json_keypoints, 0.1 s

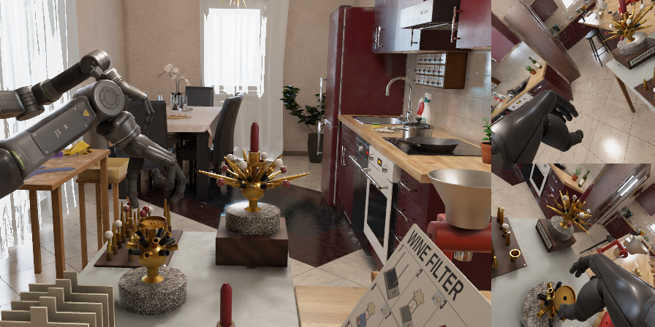R 483 -288 1115, 1 -1 -100, 97 26 0, 61, tips 15 8 125, 24 84 125, 6 85 125, -10 41 62, -22 40 55. L 489 332 1184, 9 -2 -100, -98 18 -9, 26, tips 15 -26 125, 21 -67 125, 4 -67 125, -12 -67 122, -28 -70 109. Base. Camera 397 -1275 1391, 26 94 -20, 96 -26 2
{"right": {"points": [482.6, -286.2, 1234.6, 444.2, -298.3, 1114.5, 522.7, -277.5, 1114.7], "thumb": [15.1, 8.2, 124.5], "index": [23.9, 84.2, 125.4], "middle": [6.1, 84.5, 125.3], "ring": [-9.7, 40.8, 62.1], "little": [-21.7, 40.0, 55.4]}, "left": {"points": [478.5, 334.3, 1303.2, 467.0, 336.4, 1181.6, 511.8, 328.4, 1185.9], "thumb": [15.2, -26.5, 124.5], "index": [20.9, -67.2, 125.4], "middle": [3.9, -67.3, 124.9], "ring": [-12.4, -67.4, 121.7], "little": [-27.6, -69.7, 109.2]}, "base": [0.0, 0.0, 0.000]}

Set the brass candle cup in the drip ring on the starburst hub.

{"right": {"points": [496.8, -242.6, 1238.6, 456.6, -251.7, 1118.9, 536.4, -239.3, 1118.3], "thumb": [15.3, 8.4, 124.5], "index": [23.9, 84.4, 125.4], "middle": [6.1, 84.7, 125.3], "ring": [-10.5, 41.4, 64.2], "little": [-21.4, 39.8, 57.3]}, "left": {"points": [478.8, 334.7, 1303.1, 467.3, 336.6, 1181.5, 511.9, 328.6, 1185.7], "thumb": [15.2, -26.5, 124.6], "index": [20.9, -67.1, 124.7], "middle": [3.2, -67.3, 125.4], "ring": [-12.4, -67.3, 121.7], "little": [-27.5, -69.6, 109.2]}, "base": [-0.1, 0.1, 0.000]}
